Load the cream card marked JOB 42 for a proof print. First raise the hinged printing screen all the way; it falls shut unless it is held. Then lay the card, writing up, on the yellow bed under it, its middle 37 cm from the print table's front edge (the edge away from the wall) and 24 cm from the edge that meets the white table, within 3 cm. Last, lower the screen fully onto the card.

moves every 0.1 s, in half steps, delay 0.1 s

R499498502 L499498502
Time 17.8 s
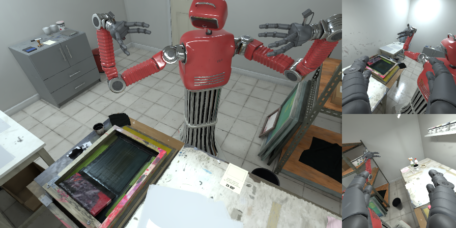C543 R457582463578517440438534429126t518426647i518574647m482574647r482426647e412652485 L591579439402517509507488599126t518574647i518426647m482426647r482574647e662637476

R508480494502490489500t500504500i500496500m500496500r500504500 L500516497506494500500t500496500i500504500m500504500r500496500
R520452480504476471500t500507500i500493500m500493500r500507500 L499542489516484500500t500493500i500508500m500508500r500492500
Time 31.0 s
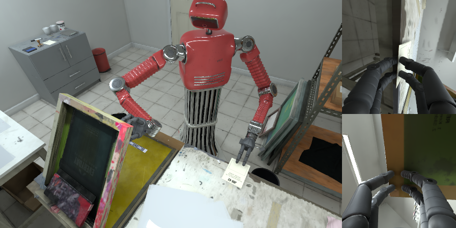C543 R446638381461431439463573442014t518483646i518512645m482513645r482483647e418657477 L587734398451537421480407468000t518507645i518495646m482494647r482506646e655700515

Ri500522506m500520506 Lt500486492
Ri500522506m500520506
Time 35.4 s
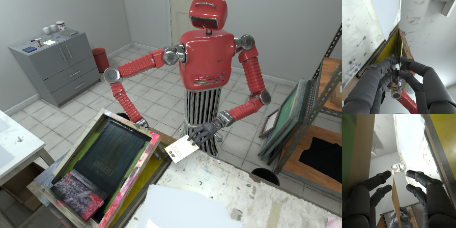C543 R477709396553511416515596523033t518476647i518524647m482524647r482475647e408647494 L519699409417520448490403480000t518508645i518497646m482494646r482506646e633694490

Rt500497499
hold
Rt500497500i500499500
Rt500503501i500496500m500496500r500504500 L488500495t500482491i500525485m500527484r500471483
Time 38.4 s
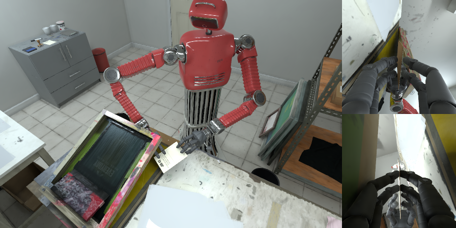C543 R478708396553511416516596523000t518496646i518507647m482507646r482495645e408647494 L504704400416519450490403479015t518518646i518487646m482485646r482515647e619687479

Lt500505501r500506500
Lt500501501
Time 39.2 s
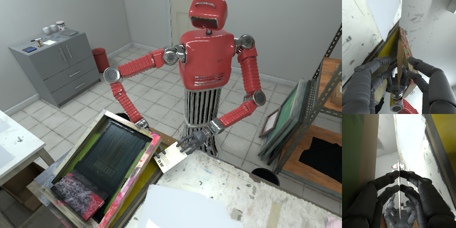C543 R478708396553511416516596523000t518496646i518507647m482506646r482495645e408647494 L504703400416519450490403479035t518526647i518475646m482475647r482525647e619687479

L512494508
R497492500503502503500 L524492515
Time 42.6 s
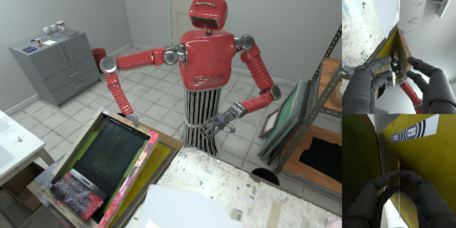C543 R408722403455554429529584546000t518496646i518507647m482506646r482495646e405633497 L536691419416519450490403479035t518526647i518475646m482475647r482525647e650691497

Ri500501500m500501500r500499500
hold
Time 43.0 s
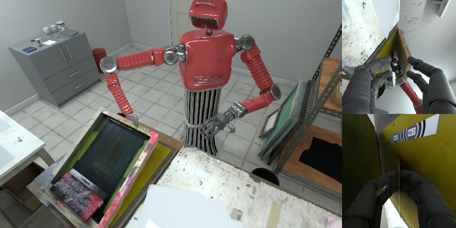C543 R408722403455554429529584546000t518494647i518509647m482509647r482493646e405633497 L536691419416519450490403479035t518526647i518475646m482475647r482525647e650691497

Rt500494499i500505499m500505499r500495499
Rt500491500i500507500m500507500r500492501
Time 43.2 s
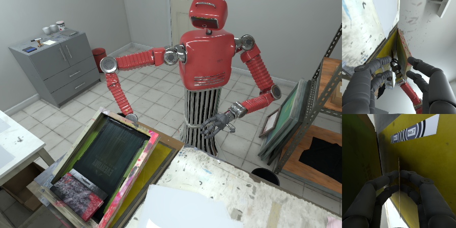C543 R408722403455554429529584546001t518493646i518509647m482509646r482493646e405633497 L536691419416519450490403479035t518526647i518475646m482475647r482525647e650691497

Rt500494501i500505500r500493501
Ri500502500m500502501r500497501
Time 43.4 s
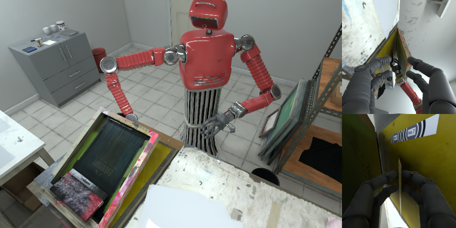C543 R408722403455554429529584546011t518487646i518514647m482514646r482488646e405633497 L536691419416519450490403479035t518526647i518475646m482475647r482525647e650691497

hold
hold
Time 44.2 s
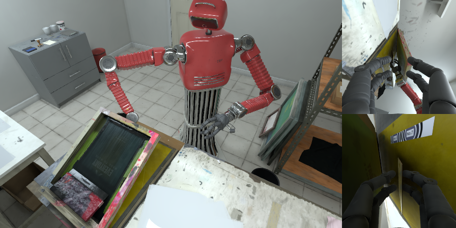C543 R409721406455554429529584546013t518486647i518515647m482515647r482486646e405631497 L535691418416520450490403479035t518526647i518475646m482475647r482525647e650691497

R528476541492500506500
R533466547488500508500
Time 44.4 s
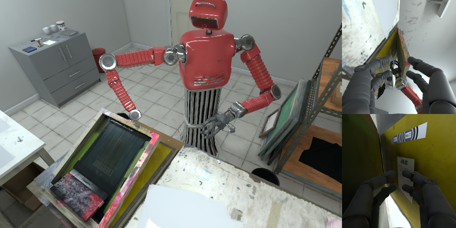C543 R412719410454552428528586544013t518486647i518515647m482514647r482486646e405629498 L536691419416519450490403479035t518526647i518475646m482475647r482525647e650691497

R542454550484500510500
R551440548481500513500
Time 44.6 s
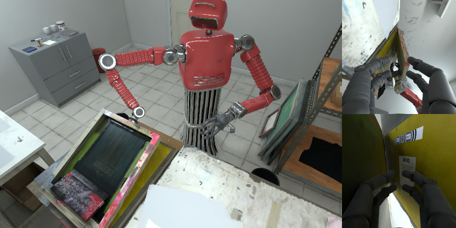C543 R416715415452545425524589538013t518486647i518515647m482514647r482486646e405627498 L535691418416519450490403479035t518526647i518475646m482475647r482525647e650691497

R554432539480500514500t500498500
R559424533478500513500r500499500
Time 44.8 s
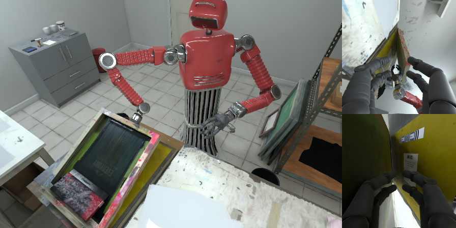C543 R421708420450537422520593531010t518489646i518515647m482514647r482487646e405626499 L536691418416519450490403479035t518526647i518475646m482475647r482525647e650691497

R548438524482500511500t500496500
R528464514491500508500t500495501
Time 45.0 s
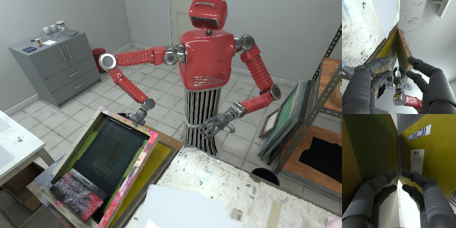C543 R428701424449528419516596523011t518488646i518515647m482514647r482487646e405627499 L536691418416519450490403479035t518526647i518475646m482475647r482525647e650691497

R513482506496500505500
Rt500495501
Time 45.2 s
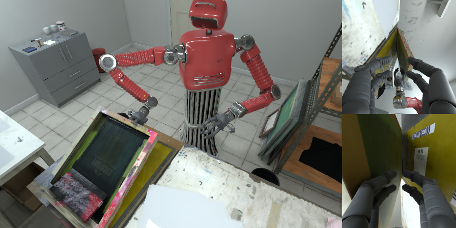C543 R430698425448524418513597520011t518487646i518515647m482514647r482486646e405628498 L536691418416519450490403479035t518526647i518475646m482475647r482525647e650691497

hold
hold
Rt500496500
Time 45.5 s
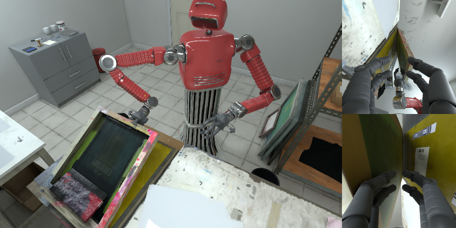C543 R430698425448524418513597520013t518486647i518515647m482514647r482486646e405629498 L536691418416519450490403479035t518526647i518475646m482475647r482525647e650691497

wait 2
Rt500496501
Re501490493
hold
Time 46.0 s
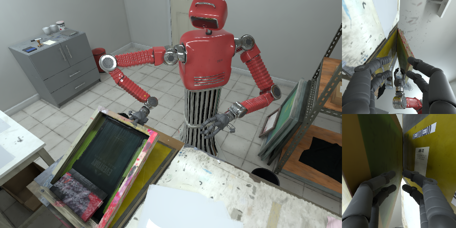C543 R430698425448524418513597520014t518485646i518515647m482514647r482486646e405629498 L536691418416519450490403479035t518526647i518475646m482475647r482525647e650691497

Rt500497501e502492491
hold
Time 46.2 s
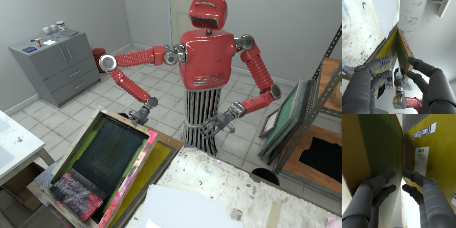C543 R430698425448524418513597520014t518485647i518515647m482514647r482486646e405628497 L536691418416519450490403479035t518526647i518475646m482475647r482525647e650691497

Rt500498500e502486489
hold
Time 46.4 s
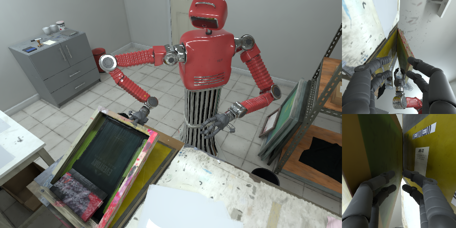C543 R430698425448524418513597520015t518484647i518515647m482514647r482486646e405628497 L536691418416519450490403479035t518526647i518475646m482475647r482525647e650691497

Rt500499500e503486487
hold
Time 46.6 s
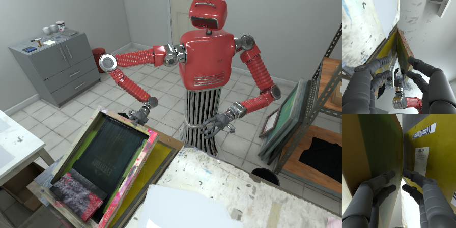C543 R430698425448524418513597520014t518485647i518515647m482514647r482486646e406627495 L536691418416519450490403479035t518526647i518475646m482475647r482525647e650691497

Re505486486
Re507482480
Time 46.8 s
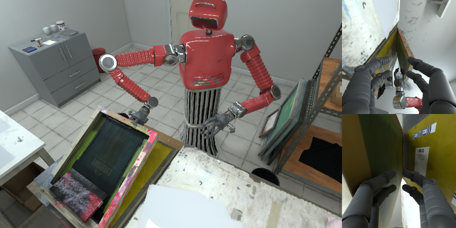C543 R430698425448524418513597520013t518486647i518515647m482514647r482486646e406626494 L536691418416519450490403479035t518526647i518475646m482475647r482525647e650691497

Re508482478
Re510476474
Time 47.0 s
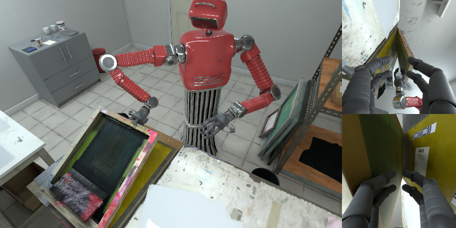C543 R430698425448524418513597520013t518486647i518515647m482514647r482486646e407625492 L536691418416519450490403479035t518526647i518475646m482475647r482525647e650691497

Re512476471
Re516476466
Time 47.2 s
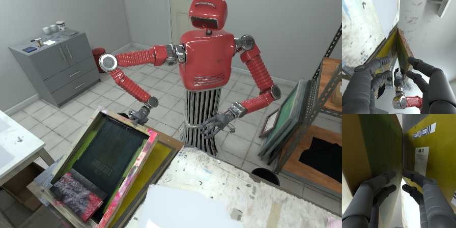C543 R430698425448524418513597520013t518486647i518515647m482514647r482486646e408623490 L536691418416519450490403479035t518526647i518475646m482475647r482525647e650691497

R502492501499500502500t500496500i500501500m500501500r500499500e514478469
R505480507489500509500e501510493
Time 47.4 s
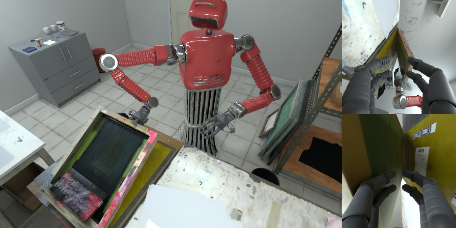C543 R430698425448523418513597520013t518486647i518515647m482514647r482486646e409621486 L536691418416519450490403479035t518526647i518475646m482475647r482525647e650691497

R506466511478500516500t500495500
R508460515471500517500r500499500
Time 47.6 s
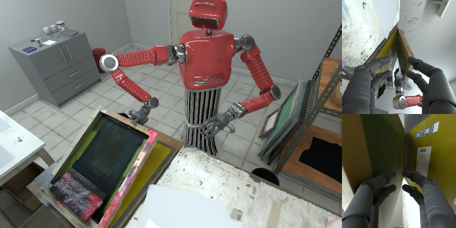C543 R430696425448519417510598516014t518485646i518515647m482515647r482485646e410622485 L536691418416519450490403479035t518526647i518475646m482475647r482525647e650691497

R508458512470500519500
R505458510470500519500t500497501e479574572
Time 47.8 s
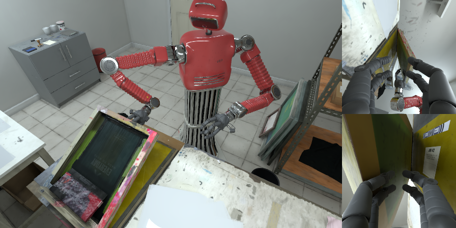C543 R431692426447506416504600505016t518484646i518515647m482515647r482485646e408628489 L536691418416519450490403479035t518526647i518475646m482475647r482525647e650691497

R503454508470500519500e485572577
R503450505469500520500r500492503e491560564
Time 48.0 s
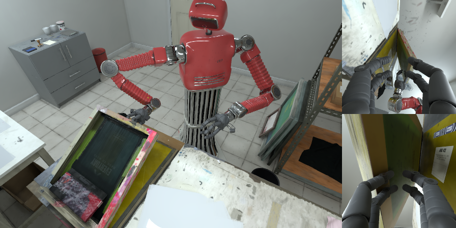C543 R432687427446493416496600494018t518482646i518516647m482515647r482491645e405637497 L536691418416519450490403479035t518526647i518475646m482475647r482525647e650691497

R502450504470498519500t500499501r500490503e500538537
R508448507477498514500t500499501r500490503e498508514
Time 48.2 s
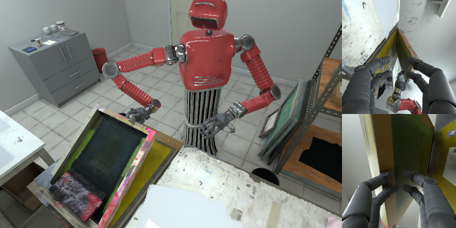C543 R432682428447479418489598483016t518484646i518516647m482515647r482490645e404644505 L536691419416519450490403479035t518526647i518475646m482475647r482525647e650691497

R508450512486500509500r500492502e497486500
R506458511493500505500t500496502r500492502e497480497
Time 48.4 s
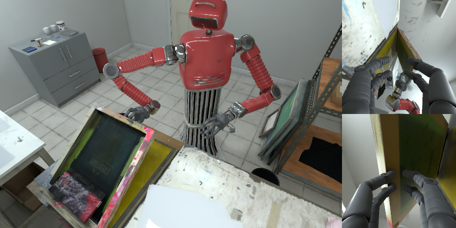C543 R433676429449469420483595474014t518486646i518516647m482515647r482487646e404645507 L536691418416519450490403479035t518526647i518475646m482475647r482525647e650691497

R505470507t500495502r500492502e498484499
R500486503t500499500r500498501e499492502
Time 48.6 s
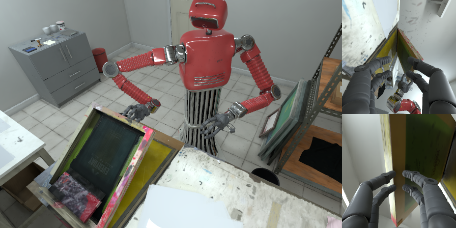C543 R434672430450465421481594471016t518484647i518516647m482515647r482483647e404643506 L536691419416519450490403479035t518526647i518475646m482475647r482525647e650691497

Rt500501499r500503499
Rt500502499i500496499m500496499r500504499
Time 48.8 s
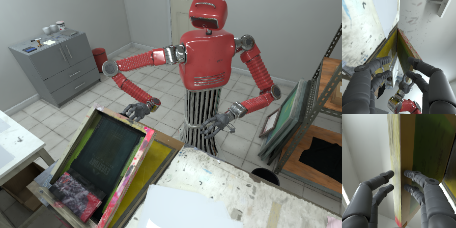C543 R434671430450466421482594471021t518482647i518519647m482519648r482480648e404642507 L536691418416519450490403479035t518526647i518475646m482475647r482525647e650691497

Ri500495499m500495499r500504499
R499500502500500500500i500494498m500494498
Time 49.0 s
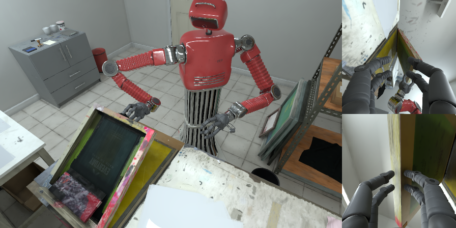C543 R434670430450466421482594471020t518484647i518519647m482519648r482482647e404642507 L536691418416519450490403479035t518526647i518475646m482475647r482525647e650691497

R502522507508500494500e500520521
R505548512519500487500i500494498m500494498e504548554
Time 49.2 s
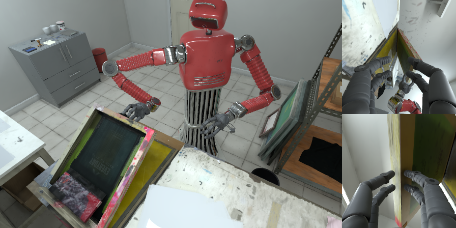C543 R434671430450466420482594472019t518484647i518519647m482519648r482484647e404642506 L536691418416519450490403479035t518526647i518475646m482475647r482525647e650691497

R508564515523500486500i500495499m500495499e507568580 L500496503
R510576516523500486500m500496499e513572576
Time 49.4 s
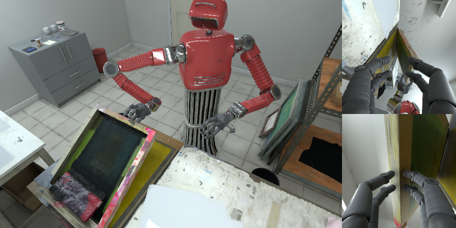C543 R434676432448474419486597478016t518484647i518516646m482516646r482484647e404647512 L536691418415519450490403479035t518526647i518475646m482475647r482525647e650691497

R508582512524500484500
R505584507524500484500
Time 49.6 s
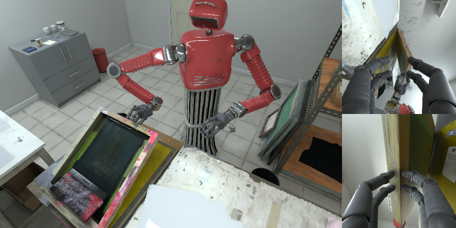C543 R436684435447483417491599486014t518484647i518514646m482514646r482483646e406655521 L536691419415519450490403479035t518526647i518475646m482475647r482525647e650691497

R502584501527500484500i500499500m500499500
R497576495527500484500i500498500m500498500r500500501
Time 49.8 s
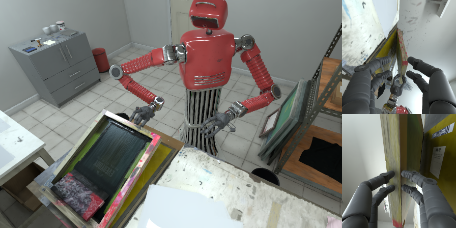C543 R438693438447493416497600493013t518484646i518513646m482513646r482483645e407660525 L536691419415519450490403479035t518526647i518475646m482475647r482525647e650691497

R494572489527500484500t500504499i500491497m500492497r500506499
R491566486527500484500t500504500i500489496m500489496r500506499
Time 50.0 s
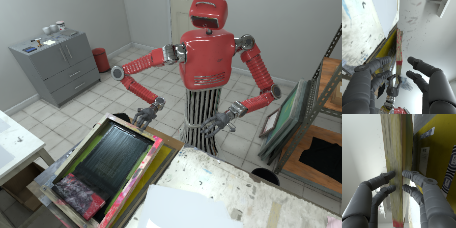C543 R440701440447503415502600502013t518486645i518515647m482515647r482485645e408662527 L536691419415519450490403480035t518526647i518475646m482475647r482525647e650691497

R489558482527500484500t500501501i500489496m500490496r500503500
R487552481527500481500
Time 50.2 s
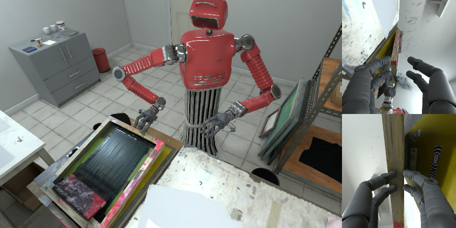C543 R441709442447513416507599511013t518489643i518517648m482517647r482488643e409664528 L536691419415519450490403479035t518526647i518475646m482475647r482525647e650691497

R486542480526500483500t500498502m500490497
R486534480523498486500t500497503i500486495m500486495r500499501
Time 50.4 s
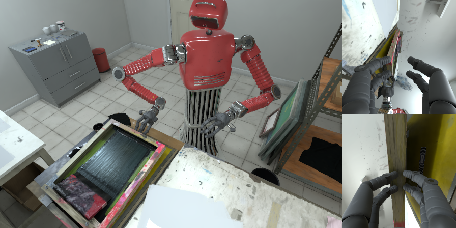C543 R441715442448526419514597522009t518493641i518518648m482518647r482492642e409664528 L536691419416519450490403479035t518526647i518475646m482475647r482525647e650691497

R487524481519498487500t500496504i500483494m500483494r500498502
R489518482518498489500t500495504i500480492m500481492r500498502e488466465
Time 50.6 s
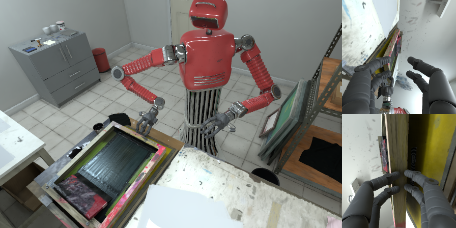C543 R441720442450536422519593531008t518497640i518520649m482520648r482496640e408662526 L536691419416519450490403479035t518526647i518475646m482475647r482525647e650691497

R489512482515498489500e486462467
R490510484515500489500t500490506i500485494m500486494r500492505e488468474
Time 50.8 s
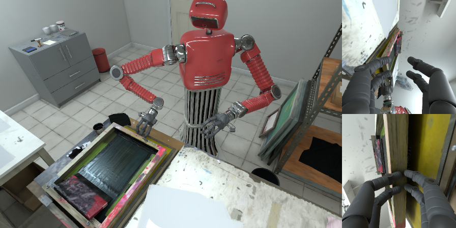C543 R441722442451544424523590537004t518499639i518519649m482519648r482498639e407659524 L536691419416519450490403479035t518526647i518475646m482475647r482525647e650691497

R492506485514500491500t500488507i500489496m500490496r500488506e491472476
R492504485514500491500t500487507i500492497m500492497r500486507
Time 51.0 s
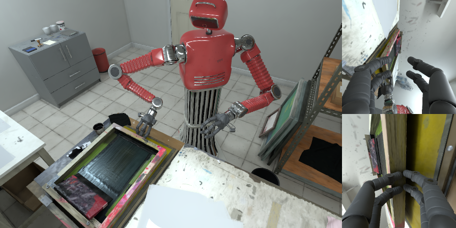C543 R441724442453550427527587542002t518499639i518517648m482517648r482500638e406656522 L536691419416519450490403479035t518526647i518475646m482475647r482525647e650691497

R490502484512500492500t500489506i500496499m500497500r500488507
R490502484511500494500t500488506i500501500m500501500r500487507
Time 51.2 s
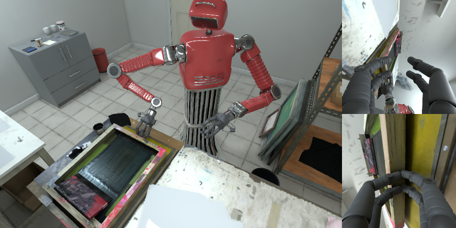C543 R441725442456556430530583547000t518499640i518511645m482511645r482500639e405653520 L536691419416519450490403479035t518526647i518475646m482475647r482525647e650691497

R492502485510500495500i500502500m500501500r500486507
R492502485508500497500t500487506r500485507
